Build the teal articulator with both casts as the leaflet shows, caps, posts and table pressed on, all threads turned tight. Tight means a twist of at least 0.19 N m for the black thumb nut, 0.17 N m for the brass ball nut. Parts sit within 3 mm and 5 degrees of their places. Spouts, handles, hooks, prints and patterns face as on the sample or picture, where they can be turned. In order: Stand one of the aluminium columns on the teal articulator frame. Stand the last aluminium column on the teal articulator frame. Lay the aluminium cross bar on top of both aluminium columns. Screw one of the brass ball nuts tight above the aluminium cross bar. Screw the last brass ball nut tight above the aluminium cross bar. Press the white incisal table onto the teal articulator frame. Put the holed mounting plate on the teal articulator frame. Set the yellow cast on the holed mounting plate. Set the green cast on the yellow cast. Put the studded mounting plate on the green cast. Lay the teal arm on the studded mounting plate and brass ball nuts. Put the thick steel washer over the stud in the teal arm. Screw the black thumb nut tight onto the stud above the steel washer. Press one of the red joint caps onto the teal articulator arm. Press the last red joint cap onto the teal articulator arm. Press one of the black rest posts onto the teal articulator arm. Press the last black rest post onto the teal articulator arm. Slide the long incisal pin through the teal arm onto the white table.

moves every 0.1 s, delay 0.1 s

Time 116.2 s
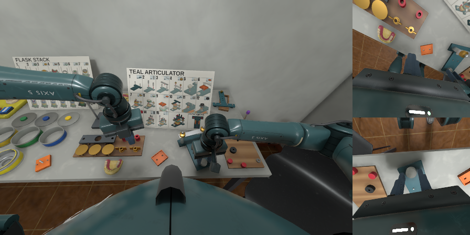C547 R530625306500600499402500483030e603567292 L463597313501600501595499531000e393524290 E498547

R500500500
hold
hold
hold
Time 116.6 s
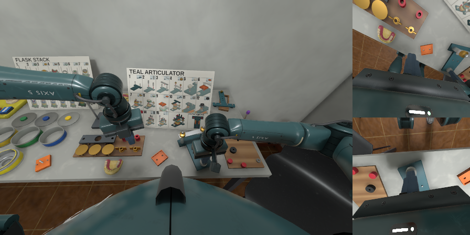C547 R530624306500600499402500482000e603567292 L463597313501600501595499531000e393524290 E498547

hold
R500502500
R500505500
R500509500
R500511500
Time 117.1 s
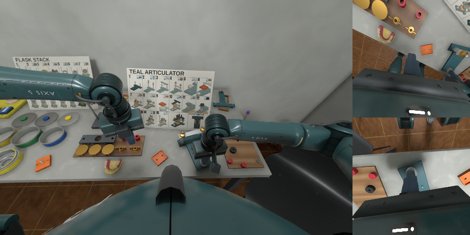C547 R530625306500600499402500482000e603567292 L463597313501600501595499531000e393524290 E498547

R500515500
R500520500
R500522500
hold
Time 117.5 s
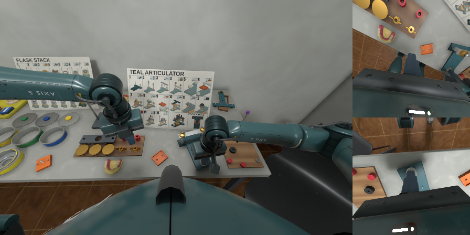C547 R530626307500600500402500482000e603568293 L463597313501600501595499531000e393524291 E498547

R500501502500500500510
R500501502500500500505
hold
hold
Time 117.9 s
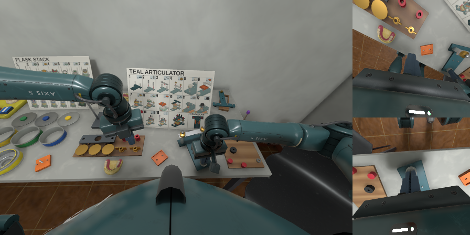C547 R530626306501600500402501482000e603567292 L463597313501600501595499531000e393524290 E498547

hold
R500499499 L506502501500497500540
R500495499499500500540 L513505501500492500540
R501486500500500500540 L522517502500487500540
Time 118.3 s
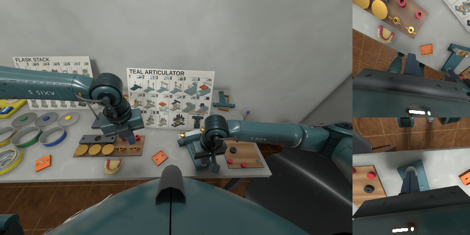C547 R530626306501600500402501482000e603567292 L464597313501600501595499532000e394524291 E498547

R504479501500499500540 L529529503500484500540
R517478502500494500540 L533537503500482500540
R531480505500488500538 L533537502500482500540
R542482506500485500500 L528536502500484500535e531519518
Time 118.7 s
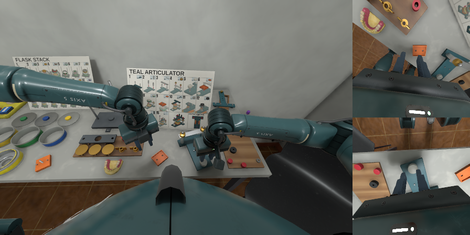C547 R533619307500600500402500479031e606564292 L475607314500600501585499552035e405529299 E498547

R545483507500483500500 L522534502500487499500
R547483507499483500500 L512532501501492499500
R547483507499483500500 L504528500
R547483507500483500500 L500518500500500500500
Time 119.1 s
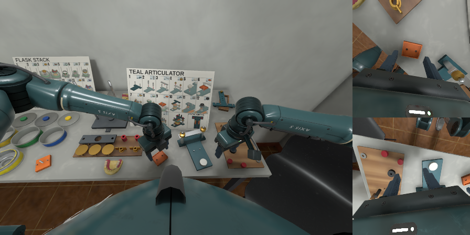C547 R551611309500600500410500457060e620555280 L484622315501600501574499567070e415538305 E498547

R547483507500482500500
R548483507500482500500
R548483506500483500500
R547483507500483500500
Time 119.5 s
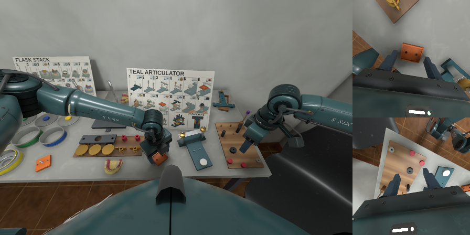C547 R571604312500600499423499436060e630547266 L484627315501600501574499567070e416540306 E498547

R543485506499484499500
R527491504500489499500
R510497501
R501500500500499500500
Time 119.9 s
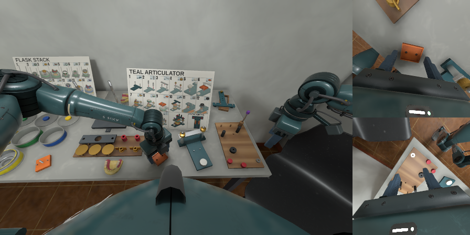C547 R587598314500600499438499421060e633542256 L484626315501600501574499567070e416540306 E498547

hold
hold
R500500500 L500506500
L500512501
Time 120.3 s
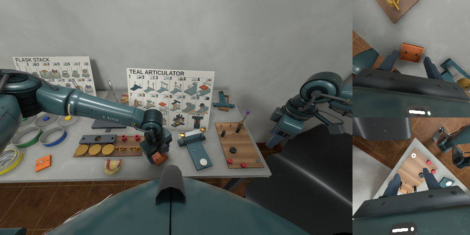C547 R588598314500600499439499421060e633542255 L484626315501600501574499567070e416540305 E498547

L500513501
L500509500
L500505500
hold
